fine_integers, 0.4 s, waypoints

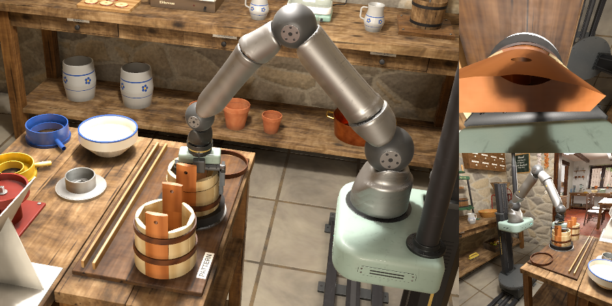R 517 -38 91, -2 0 -100, -98 -17 2, 108. Base. Camera 187 1356 1042, 15 -85 -50, -98 -20 4
51720,-3765,9056,23949,-20113,-163,10773,0,0,0

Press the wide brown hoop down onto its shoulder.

51667,-3769,14081,24084,-20195,-30,10773,3,17,-1
